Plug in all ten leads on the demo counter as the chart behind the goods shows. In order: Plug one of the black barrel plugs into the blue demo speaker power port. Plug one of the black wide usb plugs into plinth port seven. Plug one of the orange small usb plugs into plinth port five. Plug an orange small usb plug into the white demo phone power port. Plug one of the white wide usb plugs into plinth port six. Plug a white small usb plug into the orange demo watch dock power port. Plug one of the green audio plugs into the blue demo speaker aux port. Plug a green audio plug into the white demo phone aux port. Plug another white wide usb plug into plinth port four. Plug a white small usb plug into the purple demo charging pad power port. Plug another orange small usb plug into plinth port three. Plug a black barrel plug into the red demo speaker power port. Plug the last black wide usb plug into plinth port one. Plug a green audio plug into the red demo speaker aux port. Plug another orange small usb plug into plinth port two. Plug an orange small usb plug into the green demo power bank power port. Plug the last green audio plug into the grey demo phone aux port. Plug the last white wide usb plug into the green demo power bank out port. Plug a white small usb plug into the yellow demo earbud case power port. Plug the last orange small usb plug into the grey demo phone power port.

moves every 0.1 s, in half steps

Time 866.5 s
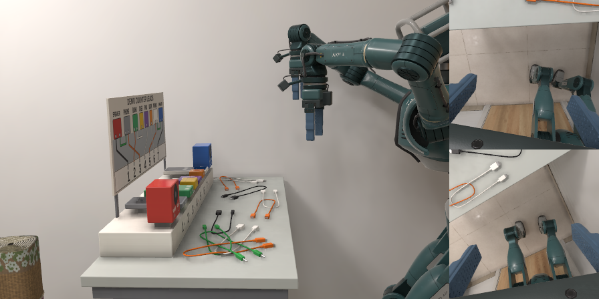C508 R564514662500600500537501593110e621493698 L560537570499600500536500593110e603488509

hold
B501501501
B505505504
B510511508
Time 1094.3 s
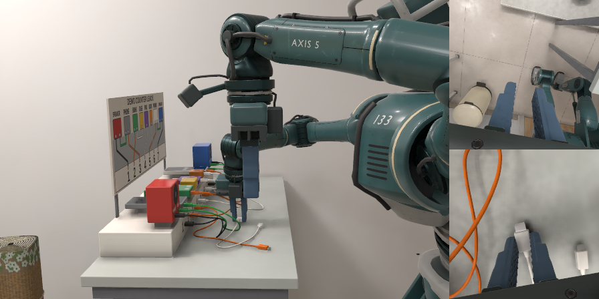C508 R507593570503598519598500480016e559538613 L508538415499600500509500600021e565497367

R499456506500480500500
R496448511500464500500
R491450516500452500500
R489458517500446500500
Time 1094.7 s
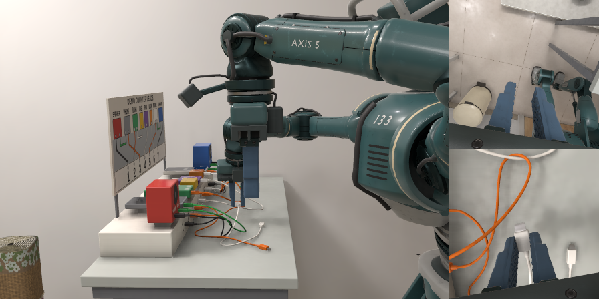C508 R506582573498598519600501510016e561534614 L508538415499600500509500600021e565498367

R487466516500444500500
R482472516502444501500
R478478515502444501500
R474480513500444500500
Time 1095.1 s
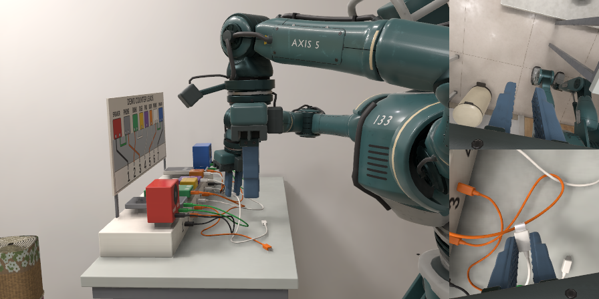C508 R502577576489598517586501550016e564532616 L508538415499600500509500600021e565498367

R473482512500444500500e506490506
R470486513500444500500e506490501
R468488512500444500500e502496501
R466490513502444501500e500500500
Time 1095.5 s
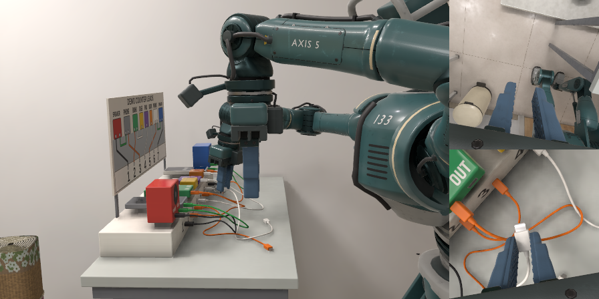C508 R495573579483598511558501582016e565530616 L508538415499600500509500600021e565497367

R462494511502444501500e495500497
R459498509500444500500e492498493
R457504508500450500500
R457506508500458500500
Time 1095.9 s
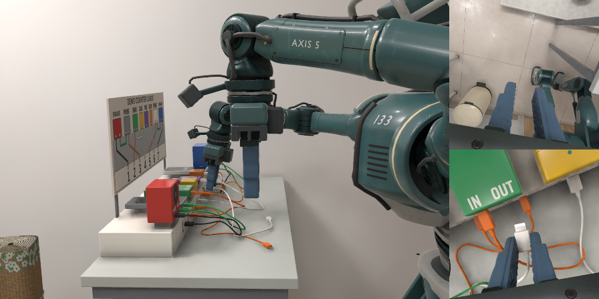C508 R486573581480598504522501598016e563530615 L508538415499600500509500600021e565498367

R467506507500470500500
R478506504501482503500
R487504502501490503500
hold
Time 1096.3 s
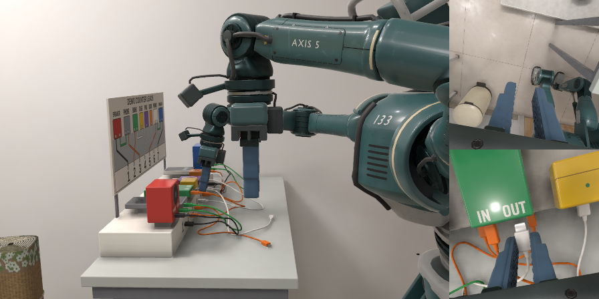C508 R482574582479598501509501600016e560531614 L508538415499600500509500600021e565497367

hold
hold
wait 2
R500500500
R496500498
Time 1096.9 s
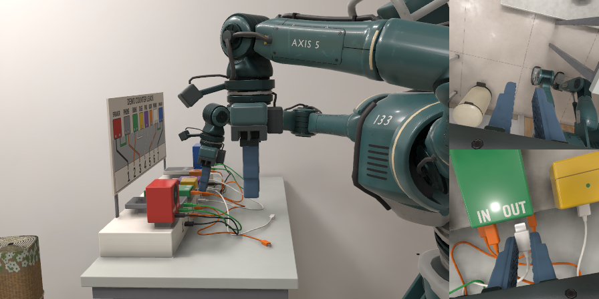C508 R482574582479598501509501600016e560531614 L508538415499600500509500600021e565497367

R494500499499502497500
R491500500
R490500501500500500500
R490500501
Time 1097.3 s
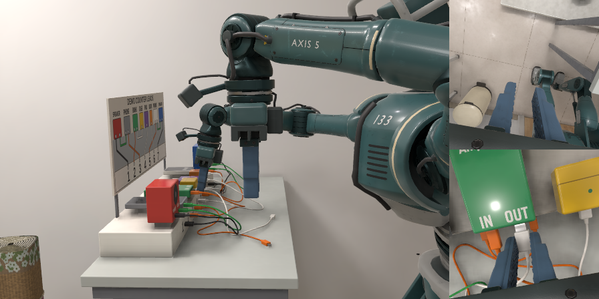C508 R480574582480598501510501600016e558531613 L508538415499600500509500600021e565497367

R488500500
R487500500
R486500501
R483500502
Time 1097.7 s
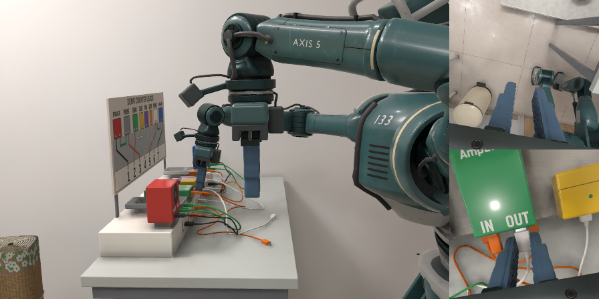C508 R479574582481598501510501600016e557531612 L508538415499600500509500600021e565497367

R480500503
R480500503
R478500502
R497502501501500503500
